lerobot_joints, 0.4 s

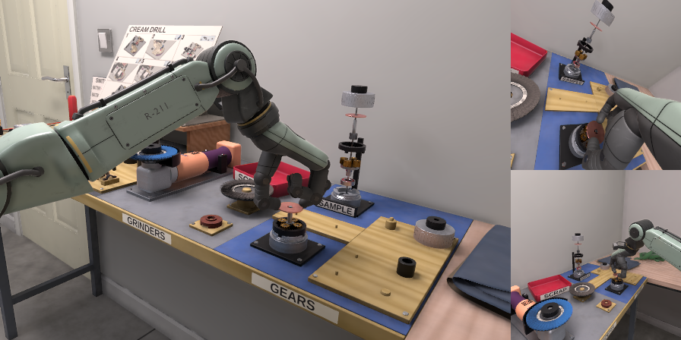R joints 21 0 115 -13 -80 20, 523 -202 63, 0 0 -100, 73 -68 0, 19, tips 22 30 129, 23 82 131, 8 52 82, -14 50 72. Torso joints 746. Base. Camera -44 -458 324, 83 48 -30, 51 -86 5
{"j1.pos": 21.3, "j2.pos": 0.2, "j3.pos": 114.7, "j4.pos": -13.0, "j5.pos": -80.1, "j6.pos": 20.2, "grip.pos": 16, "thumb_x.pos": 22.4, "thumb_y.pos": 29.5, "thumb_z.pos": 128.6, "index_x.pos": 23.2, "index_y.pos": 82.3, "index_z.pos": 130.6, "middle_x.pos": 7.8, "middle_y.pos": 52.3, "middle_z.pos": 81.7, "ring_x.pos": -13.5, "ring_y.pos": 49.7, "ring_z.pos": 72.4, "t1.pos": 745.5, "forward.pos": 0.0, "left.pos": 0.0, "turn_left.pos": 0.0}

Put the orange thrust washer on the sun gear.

{"j1.pos": 21.3, "j2.pos": -0.1, "j3.pos": 114.7, "j4.pos": -13.0, "j5.pos": -79.8, "j6.pos": 20.3, "grip.pos": 3, "thumb_x.pos": 22.3, "thumb_y.pos": 31.6, "thumb_z.pos": 127.4, "index_x.pos": 23.4, "index_y.pos": 78.1, "index_z.pos": 129.2, "middle_x.pos": 7.8, "middle_y.pos": 52.3, "middle_z.pos": 82.2, "ring_x.pos": -13.5, "ring_y.pos": 49.8, "ring_z.pos": 72.3, "t1.pos": 745.5, "forward.pos": 0.0, "left.pos": 0.0, "turn_left.pos": 0.0}
